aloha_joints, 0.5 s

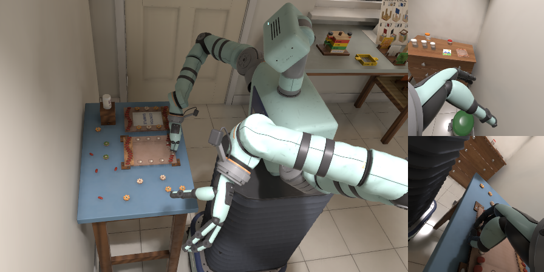R joints 39 74 -66 125 80 -39 -10, 334 -186 5, -1 0 -100, 24 97 0, 0, tips 15 30 91, 16 48 91, 5 37 62. L joints 40 139 -8 127 -116 88 -40, 425 411 479, 83 -2 -55, 16 -95 28, 81, tips 13 10 103, 18 -89 104, 3 -89 105. Torso joints 216. Base. Camera 512 722 1023, -22 -67 -71, -98 17 13
[0.701, 2.418, -0.141, 2.220, -2.033, 1.539, -0.692, 1.00, 0.013, 0.010, 0.103, 0.018, -0.089, 0.104, 0.003, -0.089, 0.105, 0.681, 1.292, -1.145, 2.182, 1.397, -0.679, -0.177, 0.00, 0.015, 0.030, 0.091, 0.016, 0.048, 0.091, 0.005, 0.037, 0.062, 0.216, 0.000, 0.000, 0.000]

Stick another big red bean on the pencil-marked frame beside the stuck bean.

[0.700, 2.418, -0.141, 2.220, -2.033, 1.539, -0.692, 1.00, 0.013, 0.010, 0.103, 0.018, -0.089, 0.104, 0.003, -0.089, 0.105, 0.698, 1.290, -1.147, 2.160, 1.435, -0.679, -0.208, 0.00, 0.015, 0.032, 0.090, 0.016, 0.048, 0.091, 0.005, 0.037, 0.062, 0.216, 0.000, 0.000, 0.000]
